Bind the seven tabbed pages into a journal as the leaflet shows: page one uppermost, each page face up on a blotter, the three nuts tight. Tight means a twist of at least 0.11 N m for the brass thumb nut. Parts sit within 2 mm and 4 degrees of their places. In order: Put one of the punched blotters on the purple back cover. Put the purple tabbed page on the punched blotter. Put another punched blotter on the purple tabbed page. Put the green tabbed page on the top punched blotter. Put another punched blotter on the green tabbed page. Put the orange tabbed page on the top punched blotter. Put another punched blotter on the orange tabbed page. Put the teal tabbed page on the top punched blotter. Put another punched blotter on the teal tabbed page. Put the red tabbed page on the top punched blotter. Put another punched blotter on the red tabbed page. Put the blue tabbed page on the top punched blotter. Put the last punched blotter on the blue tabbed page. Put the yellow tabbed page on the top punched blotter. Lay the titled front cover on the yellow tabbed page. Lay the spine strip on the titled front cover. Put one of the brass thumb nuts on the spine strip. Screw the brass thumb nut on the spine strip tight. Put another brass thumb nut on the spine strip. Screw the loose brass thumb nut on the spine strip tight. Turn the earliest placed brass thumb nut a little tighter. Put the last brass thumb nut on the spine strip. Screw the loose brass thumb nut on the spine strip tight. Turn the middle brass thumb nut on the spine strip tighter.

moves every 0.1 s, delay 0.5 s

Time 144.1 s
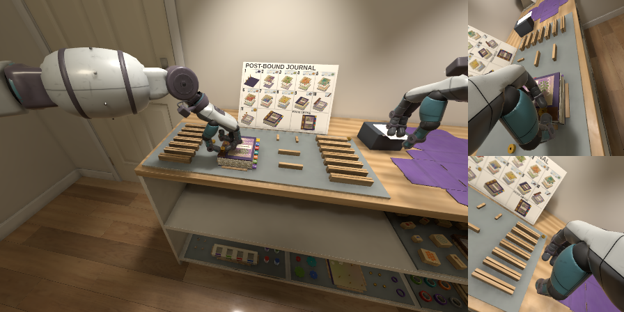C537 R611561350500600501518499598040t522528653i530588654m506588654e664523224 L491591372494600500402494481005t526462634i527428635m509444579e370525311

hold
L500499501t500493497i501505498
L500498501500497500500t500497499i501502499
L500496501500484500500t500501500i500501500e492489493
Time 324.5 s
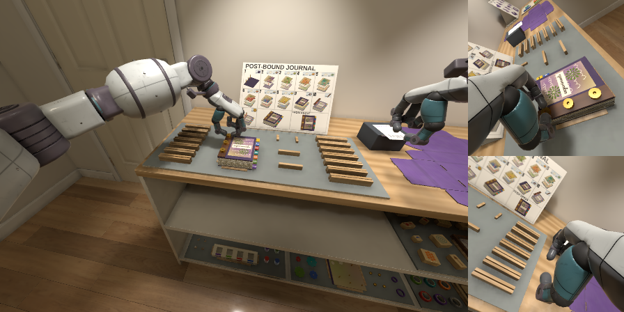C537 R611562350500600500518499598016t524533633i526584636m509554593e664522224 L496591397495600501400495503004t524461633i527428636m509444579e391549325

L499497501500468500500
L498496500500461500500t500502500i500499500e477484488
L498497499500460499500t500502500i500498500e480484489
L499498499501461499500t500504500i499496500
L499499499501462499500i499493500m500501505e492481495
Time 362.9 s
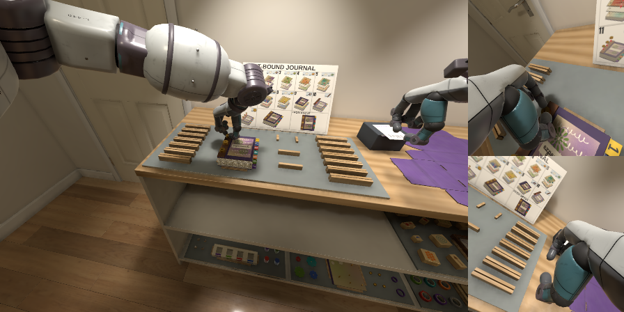C537 R611562350500600500518500598016t524533633i526584636m509554593e664522224 L493592396499600501573501431004t526460633i527427635m509444578e415502328

L500500500500506500500
L500500500500504500500
L500500501500504500500
L499500501500504500500
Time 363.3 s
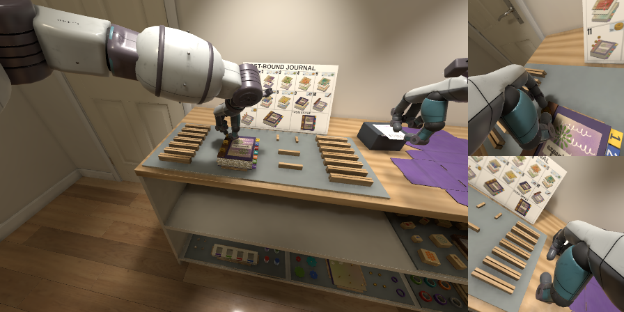C537 R611562350500600500518499598016t524533633i526584636m509554593e664522224 L493592396499600501563501422004t526460633i527427635m509444578e410505327

L499500500501505500500
L500500501501507500500
L500500501500510500500
L500500501500511500500
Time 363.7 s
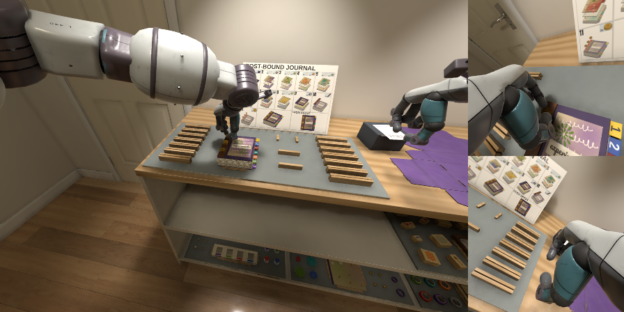C537 R611562350500600500518500598016t524533633i526584636m509554593e664522224 L493592396499600501556501417004t526460633i527427635m509444578e407506326

L500500501500512499500
L500500501500512499500e488499495
L500500501500511500500
L500500501500507500500
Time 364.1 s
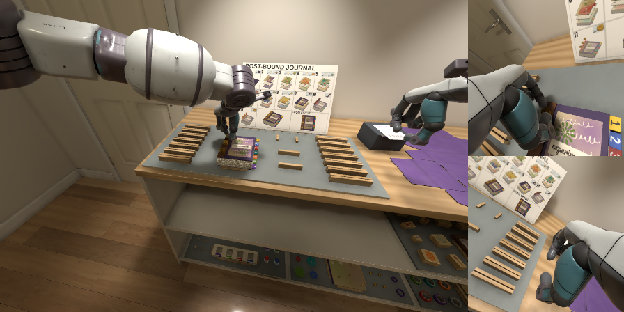C537 R611562350500600500518500598016t524533633i526584636m509554593e664522224 L493592396499600501549502413004t525460633i527427635m509444578e405506326

hold
hold
L500500500500501500500t498491496i502511494
L500500500500502500500t500497499i501504498
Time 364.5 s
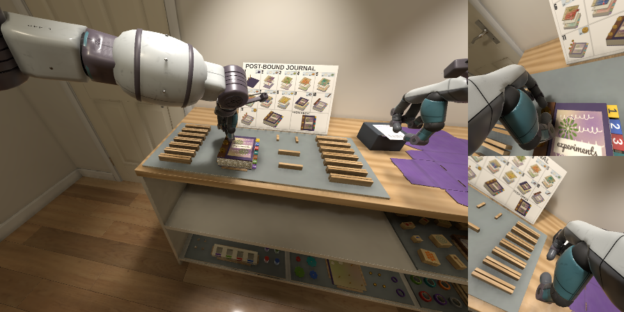C537 R611562350500600500518499598016t524533633i526584636m509554593e664522224 L493592397500600501534501406004t525460633i527427635m509444578e401507324

L500500500500503500500t500501500i500499500
L500500500500504500500
L500500500500505500500t500501500
Lt500501500i500499500
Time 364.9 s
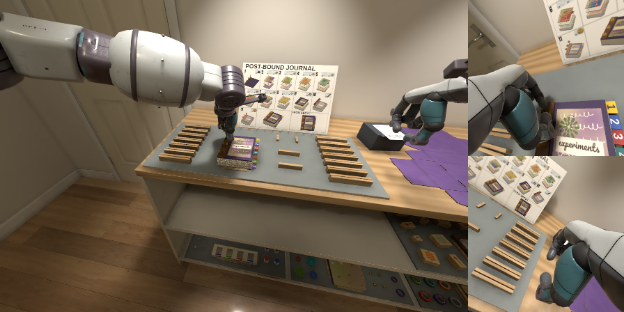C537 R611562350500600500518500598016t524533633i526584636m509554593e664522224 L493592397500600501530501405004t525460633i527427635m509444578e399507324

L500500500500492500500t500504500i500497500
L501500499500477500500t499507500i499491499m500501504e523496508
L502500499499460500500i499493499m500502509e542495514
L502499498499448500500t499502500i499496500m500502509
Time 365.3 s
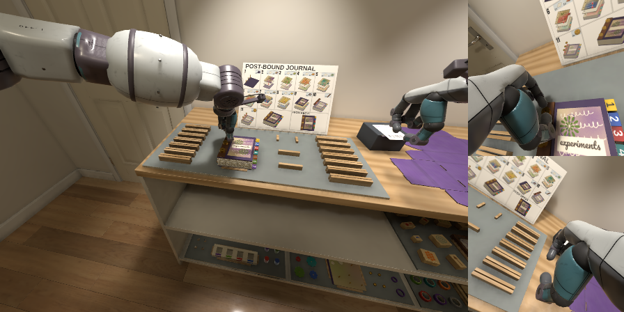C537 R611562350500600500518500598016t524533633i526584636m509554593e664522224 L493592397500600501526501403006t526461633i527426636m509444578e398507323

L503499498499443501500t499498500m500501509e556504517
L502502498499443502500m500500506
L502502499499446502500e554506512
L501503499499452502500m500499502e546501507
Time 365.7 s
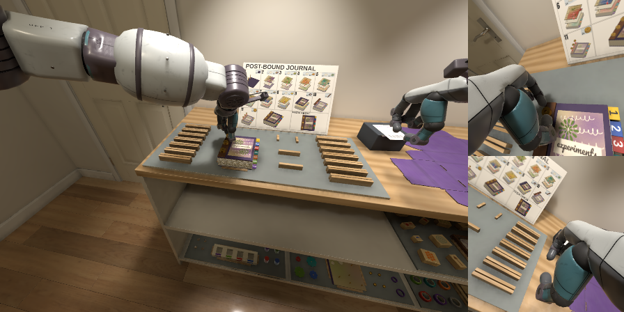C537 R611562350500600500518500598016t524533633i526584636m509554593e664522224 L493591396500600501545501410013t525466633i527420635m509445580e401506324

L502499500500470502500
hold
hold
hold
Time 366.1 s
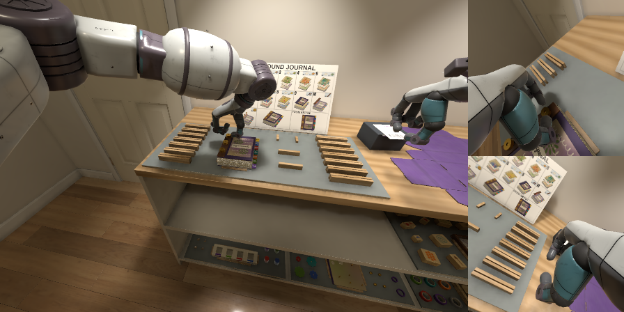C537 R611562350500600500518500598016t524533633i526584636m509554593e664522224 L494591395501600500595499470013t524466633i526418635m509446591e421508331

hold
hold
L499500500t500497500i500504500
L498501500t500496500i501505500
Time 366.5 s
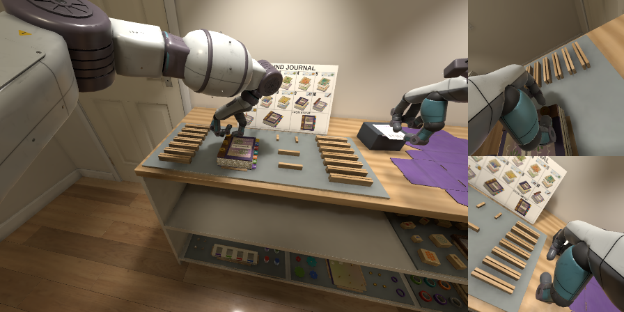C537 R611562350500600500518500598016t524533633i526584636m509554593e664522224 L494592395499600500600501505013t524465633i526418635m509445593e433509333

Li501505500
Lt500502500i501505500
Li500505500
Li500505500
Li500501500
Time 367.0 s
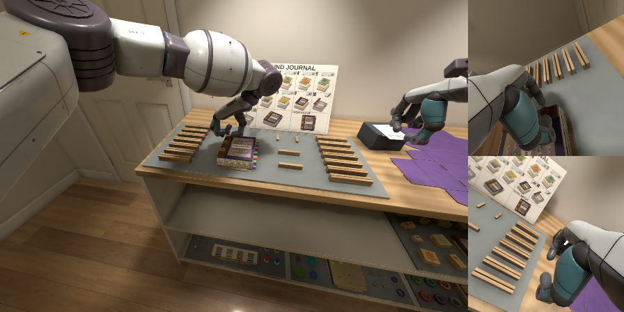C537 R611562350500600500518500598016t524533633i526584636m509554593e664522224 L494592395499600500600501505011t524464633i526420635m509445593e433509333

L500500499t501494498i501504497m500500499
Lt501488496i502509495m500501496
Lt501485494i502512493
L500500500t501487495m500500496
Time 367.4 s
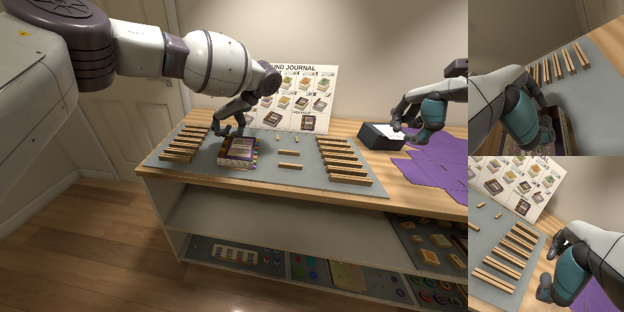C537 R611562350500600500518500598016t524533633i526584636m509554593e664522224 L494592396499600500600501505009t524465633i527426636m509445593e433509333

Lt501486495i502513494m500500496
L500500500500502500500m500500496
L499500500500506500500m500500496
L499501500500510500500m500500496
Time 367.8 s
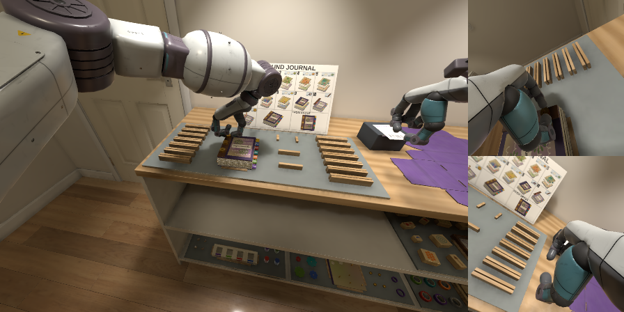C537 R611562350500600500518500598016t524533633i526584636m509554593e664522224 L494592395499600500600501505005t525463632i527428634m509446590e433509333

L499501500500512500500
L499501500500512500500i503513493m500500496
L499501500500511500500e493493497
L499501500500511500500
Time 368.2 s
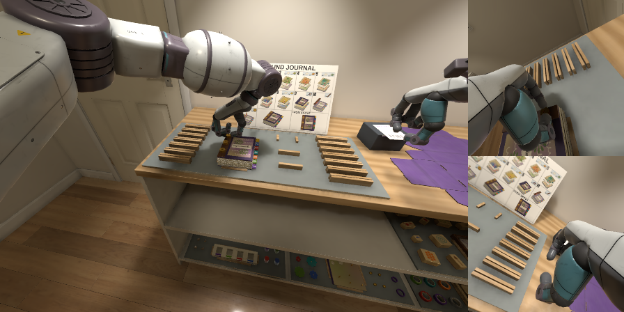C537 R611562350500600500518500598016t524533633i526584636m509554593e664522224 L494592395499600500600501503005t525462633i527428635m509446585e433509333

L499501501500512500500m500498498
L499501501500512500500
L499501501500512500500
L499501501500511500500
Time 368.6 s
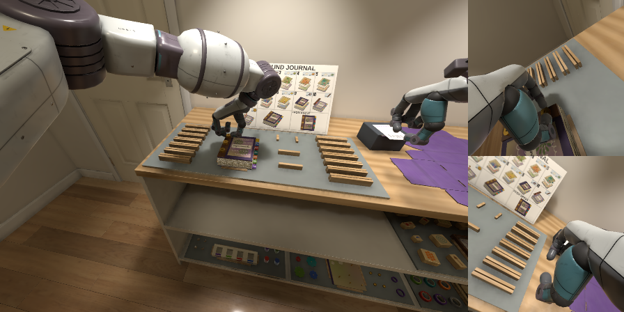C537 R611562350500600500518500598016t524533633i526584636m509554593e664522224 L494592395499600500599501487005t526462633i527428635m509446581e430508332

L499501501500511499500
L499501501500511499500
L499501501500512500500e490494496
L499501501501512500500
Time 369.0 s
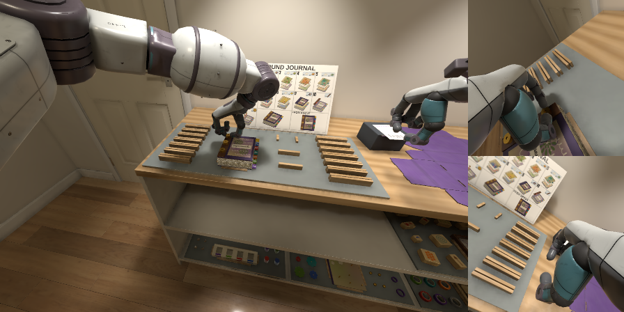C537 R611562350500600500518499598016t524533633i526584636m509554593e664522224 L493592395499600500596501471005t526462633i529428635m509444578e427505331

L499501501500511500500
L499501501500510500500
L499501501500507500500
L499501500500505500500
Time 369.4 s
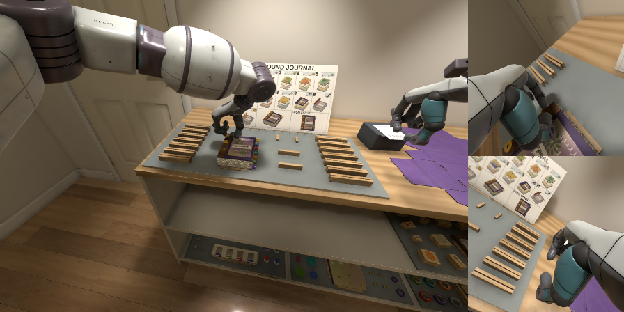C537 R611562350500600500518499598016t524533633i526584636m509554593e664522224 L493592395499600500590500456005t526461633i529429635m509444578e422505330

L499501500500504500500
L499501501500504500500
L500500500500499500500
L500500500500498500500
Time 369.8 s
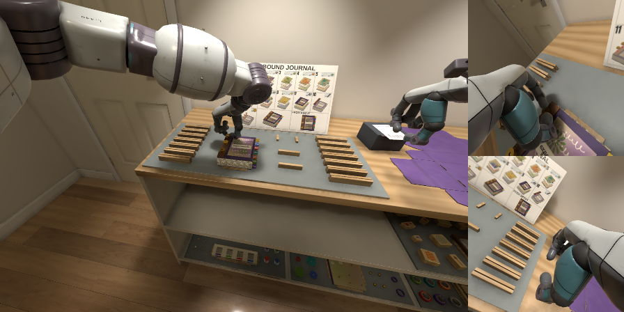C537 R611562350500600500518500598016t524533633i526584636m509554593e664522224 L493592396499600500582501443005t527462633i529429635m509444578e419503329

hold
hold
hold
L500500500500501500500t498490495i501510494
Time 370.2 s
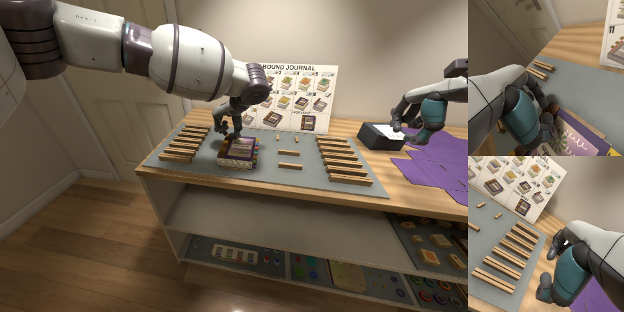C537 R611562350500600500518500598016t524533633i526584636m509554593e664522224 L493592396499600500579501439005t528462633i528429635m509444578e417503328

L500500500500502500500t499496498i500504498
L500500500500503500500t500501500i500499500
L499500500500504500500
L500501500500505500500t500501500
L500501500500505500500t500501500i500499500
L500498500500502500500t500503500i500497500
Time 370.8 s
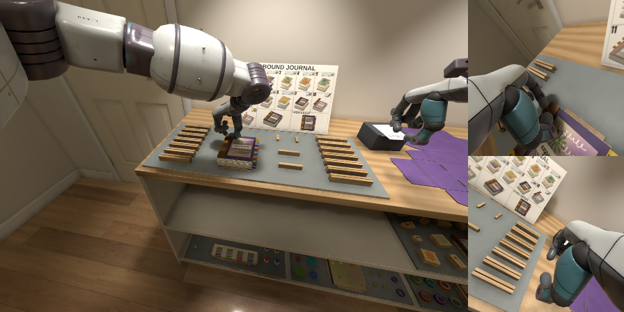C537 R611562350500600500518500598016t524533633i526584636m509554593e664522224 L493592396499600500581501441005t528462633i528429635m509444578e417503328

L500495500500498500500t499507501i499491500m500501504
L500492497500492500500t497506500i498491499m500502509
L500491491500485500500t497501500i498494500m500502509e509494500
L498493480500473500500t498497500i499499500m500501509e516495502
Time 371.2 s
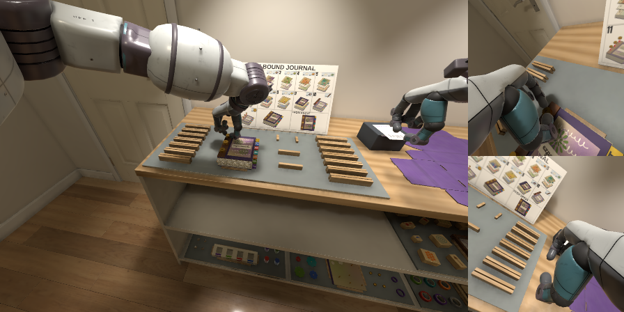C537 R611562350500600500518500598016t524533633i526584636m509554593e664522224 L493591396499600500577501437007t528463633i528427636m509444578e416503328

L497496472500463500500t499496500m500500506e518500504
L497502474500464501500e515506505
L498505481499473501500m500499502e511508505
L499508490498482501500e508508504
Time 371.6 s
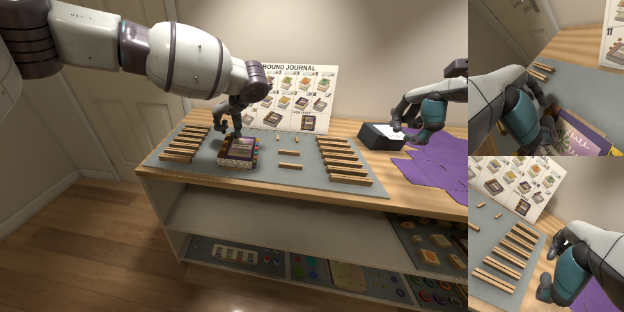C537 R611562350500600500518500598016t524533633i526584636m509554593e664522224 L493590395499600500579500439016t527469634i527420635m509445582e416502328

L500509497499489500500e508507504
L500509500499494500500
L500506500499497500500
hold
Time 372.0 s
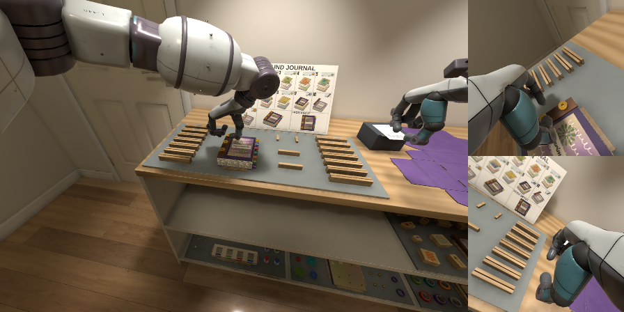C537 R611562350500600500518500598016t524533633i526584636m509554593e664522224 L492588386500600501598500479013t525466634i526419635m509446591e421502329

L500501500500499500500
hold
hold
Lt500499500i500502500
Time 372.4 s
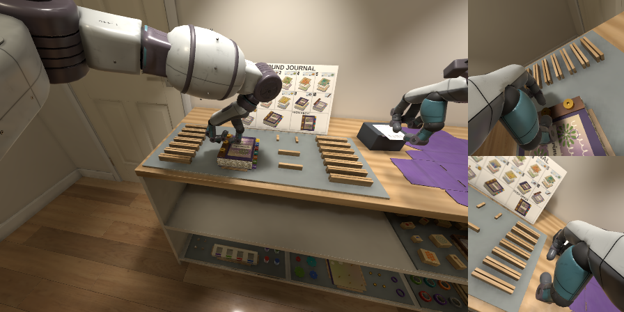C537 R611562350500600500518500598016t524533633i526584636m509554593e664522224 L491591383500600500600500498013t525465633i526419635m509445592e424505330

L501500500t499496500i500505500
L502499499i500505500
Li500505500
Lt500502500i500505500
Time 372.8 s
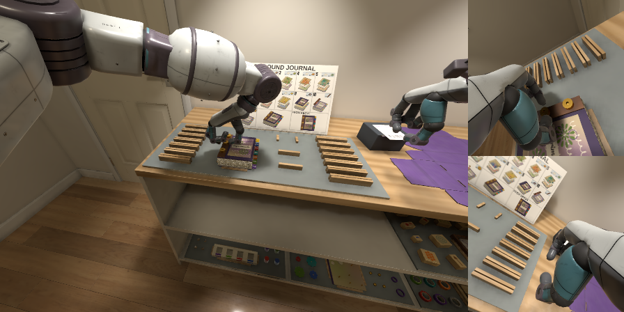C537 R611562350500600500518500598016t524533633i526584636m509554593e664522224 L492592383500600500600500500013t525465633i526419635m509445592e424506331

Lt500500499i500502499
Lt501495497i501507496m500500497
Lt501488495i502511494m500501496
Lt502488495i503512494
Lt502487495i503513494m500500496
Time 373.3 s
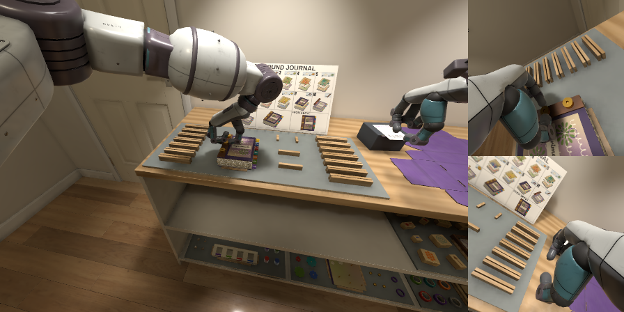C537 R611562350500600500518500598016t524533633i526584636m509554593e664522224 L492592383500600500600500499007t524462634i526424636m509445592e425506331

L500500500m500500496
Li501514494m500500496
L500501501500503501500i501514493m500500496
L500501501500514501500m500500496
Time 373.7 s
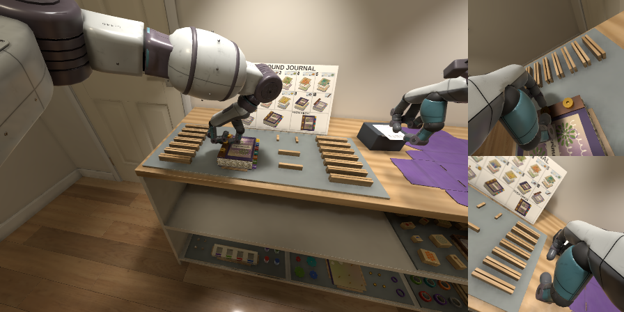C537 R611562350500600500518500598016t524533633i526584636m509554593e664522224 L492592383500600500600500499005t524461632i527426634m509445590e425506331

L499501500500527500500
L498501501500533500500m500500497e478490492
L498501501500535500500
L498500501500535500500t501487494m500499498e472492490
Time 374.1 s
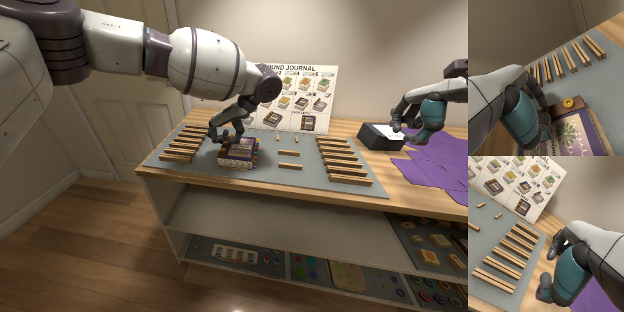C537 R611562350500600500518499598016t524533633i526584636m509554593e664522224 L492592383500600500600500500004t524460633i528426635m509446585e425506331

L498500501500535499500
L499501501500535499500e463505490
L499500501500534500500e460515491
L500500501501534500500
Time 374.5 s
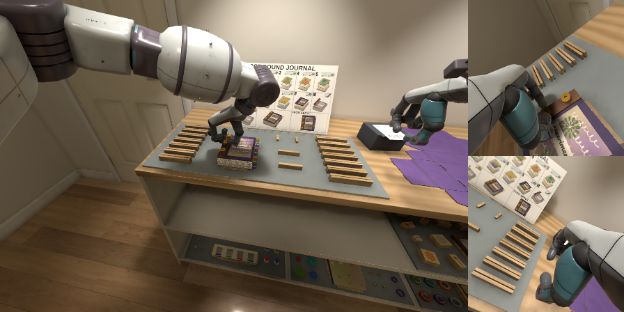C537 R611562350500600500518500598016t524533633i526584636m509554593e664522224 L491592383499600500595501468004t525460633i527427635m509446581e419503329

L500500502501532499500
L500500501500521499500
L500500500500508499500
hold
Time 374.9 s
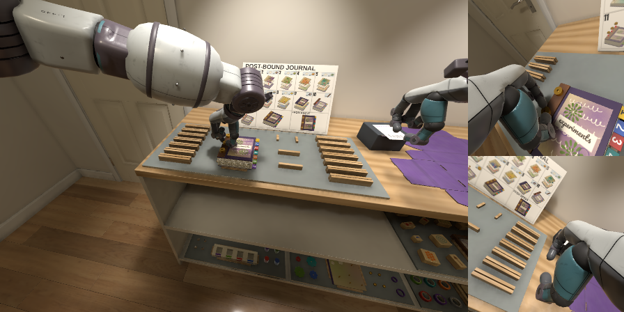C537 R611562350500600500518500598016t524533633i526584636m509554593e664522224 L491592384499600500567501426004t525460633i527427635m509445579e406502325

hold
L501500500500501499500t500490496i502510495e500497499
Lt500497499i501504499
L500500500500502500500t500501500i500499500
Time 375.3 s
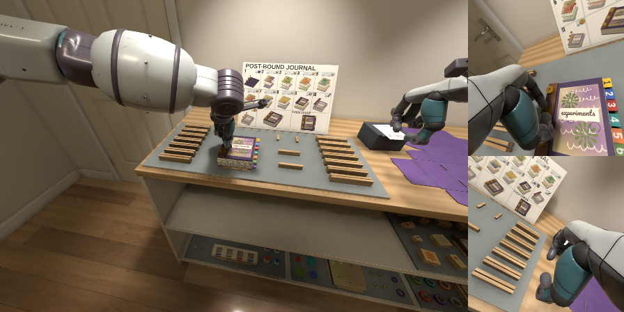C537 R611562350500600500518499598016t524533633i526584636m509554593e664522224 L491592384499600501531501405004t525460633i527427635m509445579e394506321

L500501500500503500500
L500501500500505500500t501501500
Lt501501500i500499500
L500500499500492500500t500504500i499497499
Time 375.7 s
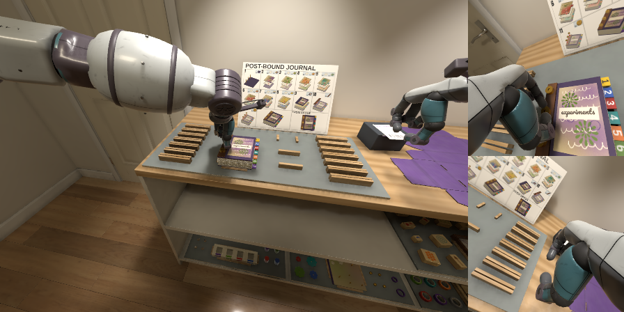C537 R611562350500600500518500598016t524533633i526584636m509554593e664522224 L491592384500600501529501404004t525460633i527427635m509445579e393506320

L501500499500477500500t500507501i499493499m500501504e523497510
L502499499500461500500t499505500i499493499m500500507e541494516
L503499499499449501500t499501500i500496500m500500507
L503499499499443501500t499498500m500500508e556502520
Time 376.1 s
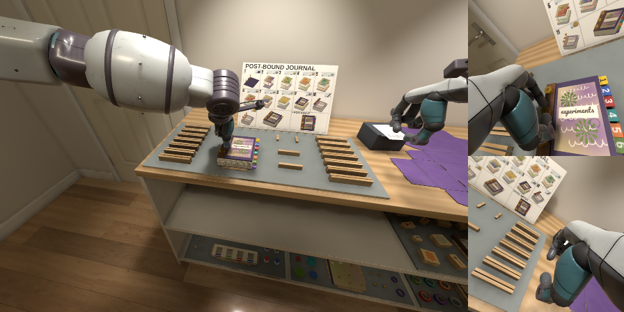C537 R611562350500600500518500598016t524533633i526584636m509554593e664522224 L491592384500600501525501403006t525461633i527425636m509445579e391506320

L502501499499442502500i500501500m500500507
L501501499500448502500e549499512
L502501499500458502500e538496507
L501499499500475502500
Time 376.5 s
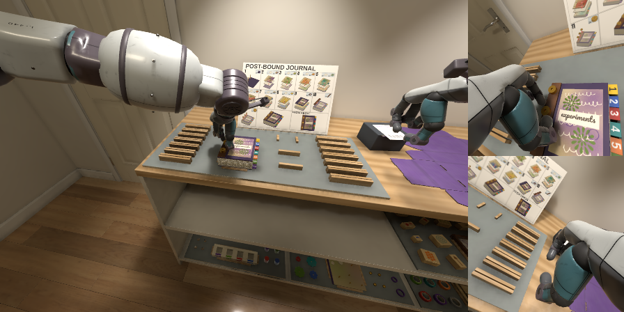C537 R611562350500600500518500598016t524533633i526584636m509554593e664522224 L491592384501600500552500415014t525467633i526419635m509446583e399506323

hold
hold
hold
Li500501500
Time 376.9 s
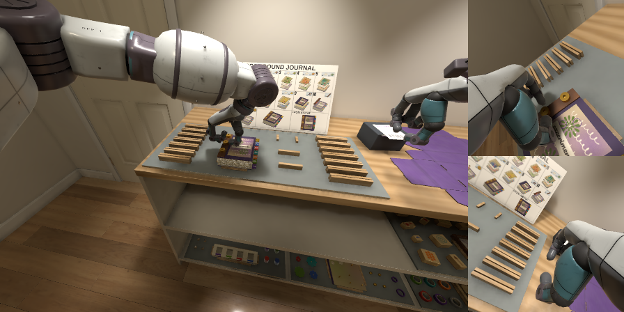C537 R611562350500600500518500598016t524533633i526584636m509554593e664522224 L492592383500600500597500478013t524465633i526418635m509445592e419507330

L501499500t500496500i501504500
hold
L500500501t500496500i501504501
Li500504501
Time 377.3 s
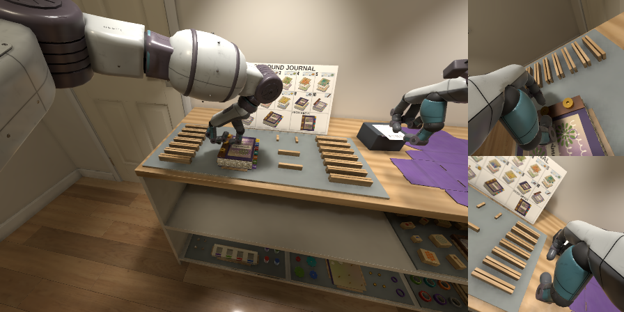C537 R611562350500600500518500598016t524533633i526584636m509554593e664522224 L492592383499600500600501499013t524465633i526419635m509445592e425507331

Lt500503500i500505500
L500500500i500505500
Lt500499499i500502499
Lt500492497i501507496m500500498
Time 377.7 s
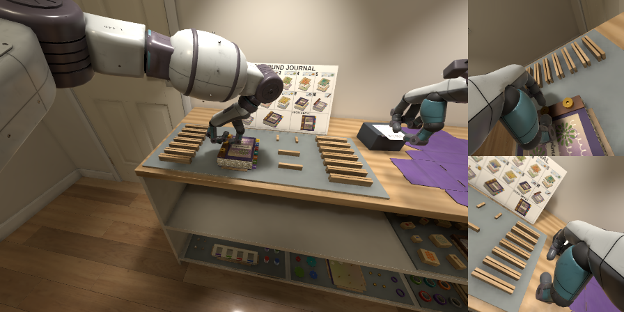C537 R611562350500600500518500598016t524533633i526584636m509554593e664522224 L492592383499600500600501499009t524463633i527422635m509445592e425507331

Lt501486495i502511494m500501496
L501500500500501500500t501486494i502512493
L500500500500507500500t502486494i503514493m500500496e496496498
L499500500500514500500m500500496
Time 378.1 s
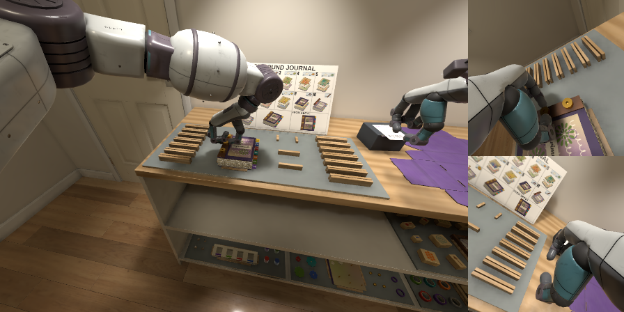C537 R611562350500600500518500598016t524533633i526584636m509554593e664522224 L492592383498600500600502499008t524463633i527426636m509445592e425507331

L498500500500518500500m500500496
L498500500500518500500m500500496e487493495
L498500500500518500500
L498500500500518500500m500500496
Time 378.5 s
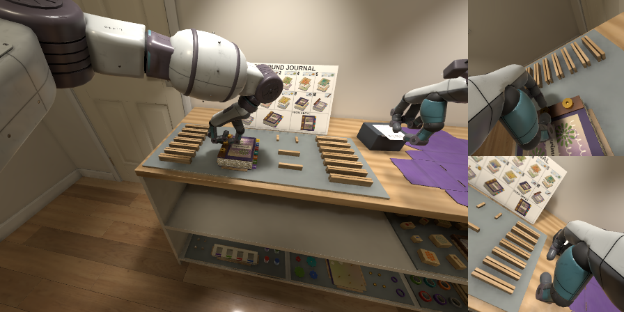C537 R611562350500600500518500598016t524533633i526584636m509554593e664522224 L492592383499600500600501499004t524460632i527427635m509446589e425507331

L499500500500518500500
L499500500500518500500e487495495
L499500500500518500500m500499498
L499500500500517499500
